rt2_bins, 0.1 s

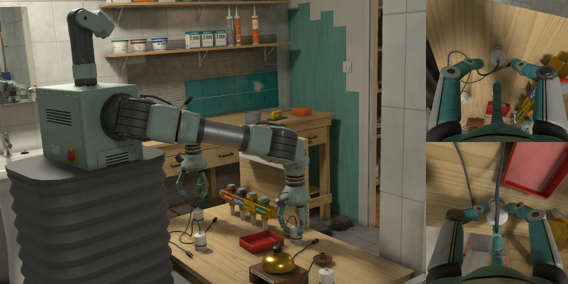R 557 -300 45, 0 0 -100, 45 89 0, 36, tips 0 -26 147, 22 13 148, -22 13 148. L 458 79 117, 0 1 -100, 87 49 0, 55, tips 0 36 147, 31 -18 147, -31 -18 147. Base. Camera -637 -1254 662, 65 73 -20, 74 -67 -6

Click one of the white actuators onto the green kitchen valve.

0 128 128 128 128 128 128 223 128 139 119 116 121 114 140 121 114 128 128 128 128 128 128 156 128 128 128 128 128 128 128 128 128 128 128 128
